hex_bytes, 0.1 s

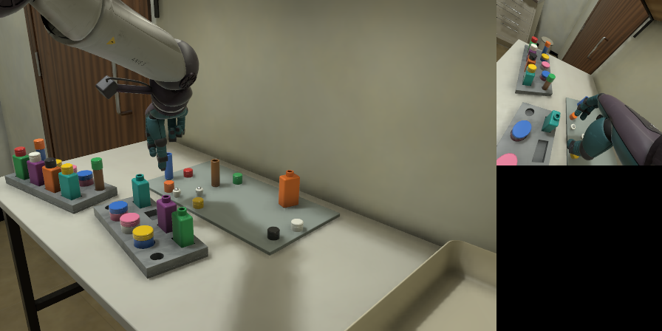R -169 305 818, -3 100 9, -31 -9 95, 44, tips 15 17 125, 24 76 125, 7 77 125, -10 40 66, -21 39 60. Base. Camera 430, 0 37 93, 100 -1 0

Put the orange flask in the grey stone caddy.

6CF7CD7FB8147F97CC8A2800800800800800800800800800800800800800800800800800800
